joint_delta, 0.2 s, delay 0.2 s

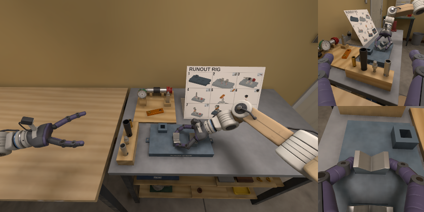R joints 54 21 -54 49 -68 14 101, 456 -84 873, 1 80 -60, 100 -1 1, 50, tips 0 -33 145, 0 34 146. L joints 9 52 0 86 -67 43 117, 396 289 1037, 35 -93 -7, -93 -36 5, 126, tips 0 75 146, 0 -74 147. Torso joints 556. Base. Head 1 44. Camera 101 2 1430, 72 1 -69, 1 -100 0

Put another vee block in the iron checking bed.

R500500500500500500500522t500488500i500512500 B500500500
